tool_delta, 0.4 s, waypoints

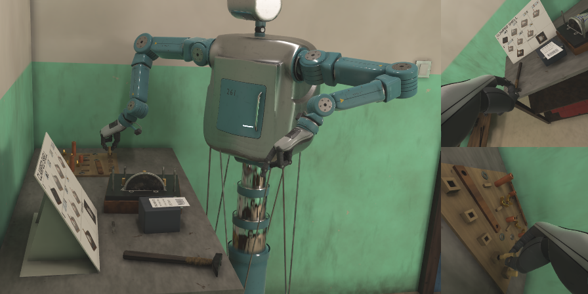R -423 635 2261, -10 90 42, -98 0 -22, 0, tips 15 37 124, 16 58 125, 7 44 64. L 211 483 1555, 0 100 0, 83 0 55, 0, tips 33 -78 95, 29 -110 121, 5 -40 64. Base. Camera 1535, 2 26 97, 100 -6 0

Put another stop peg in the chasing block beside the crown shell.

R455630440487478525500t502515495i502487495m500500500 L500500500t500500500i500500500m500500500 B500500500
